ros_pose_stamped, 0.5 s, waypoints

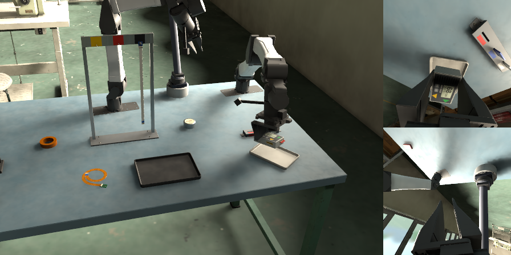R 159 27 264, -31 55 -77, -38 -82 -43, 23. L 513 140 63, 15 4 -99, -45 89 -3, 55. Camera 1526 -534 814, -79 32 -52, 35 94 4
right_pose: {position: {x: 0.1593, y: 0.0270, z: 0.2643}, orientation: {x: -0.931, y: 0.143, z: 0.207, w: 0.265}}
right_gripper: {position: 0.0228}
left_pose: {position: {x: 0.5131, y: 0.1398, z: 0.0630}, orientation: {x: -0.233, y: 0.969, z: 0.001, w: 0.079}}
left_gripper: {position: 0.0548}

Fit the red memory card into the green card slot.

right_pose: {position: {x: 0.1593, y: 0.0271, z: 0.2642}, orientation: {x: -0.931, y: 0.144, z: 0.207, w: 0.265}}
left_pose: {position: {x: 0.5217, y: 0.1412, z: 0.0592}, orientation: {x: -0.265, y: 0.960, z: 0.010, w: 0.088}}
left_gripper: {position: 0.0446}
